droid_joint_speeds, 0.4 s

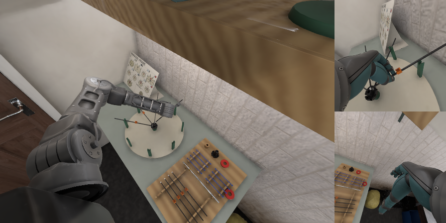R joints 111 36 -80 135 -99 99 -83, 361 -49 1301, 0 0 -100, 100 0 0, 96, tips 15 -12 123, 21 106 124, 4 106 125, -13 107 122. L joints 15 76 -49 95 33 -76 145, 404 615 887, 23 7 -97, 30 -96 0, 0, tips 15 -39 124, 23 -54 125, 6 -54 125, -10 -43 56. Torso joints 482. Base. Camera 190 70 1640, 25 58 -78, 92 -40 0

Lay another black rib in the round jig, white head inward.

[0.00, 0.00, 0.00, 0.00, 0.00, 0.00, 0.00, 0.00, 0.000, 0.000, 0.000, 0.000, 0.000, 0.000, 0.000, 0.000, 0.000, 0.000, 0.000, 0.000, -0.06, -0.05, -0.03, -0.03, -0.16, 0.10, 0.17, 1.00, 0.000, 0.000, 0.000, 0.000, 0.000, 0.000, 0.000, 0.000, 0.000, 0.000, 0.000, 0.000, 0.000, 0.000, 0.000, 0.000]
